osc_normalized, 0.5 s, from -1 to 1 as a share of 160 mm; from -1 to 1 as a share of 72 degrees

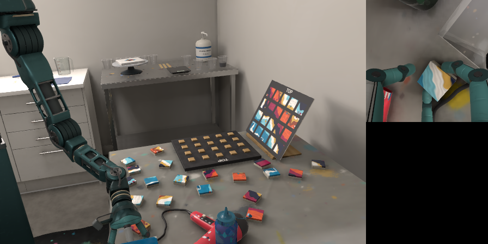R 128 -531 25, -17 -50 -85, 27 81 -53, 54, tips 0 -32 151, 32 19 152, -32 19 152. Base. Camera -136 -1174 705, 55 75 -37, 79 -61 -6

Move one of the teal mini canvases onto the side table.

[0.003, 0.005, 0.059, 0.000, 0.000, 0.000, 0.45, 0.000, -0.035, 0.013, 0.038, 0.020, 0.014, -0.038, 0.020, 0.014, 0.000, 0.000, 0.000]
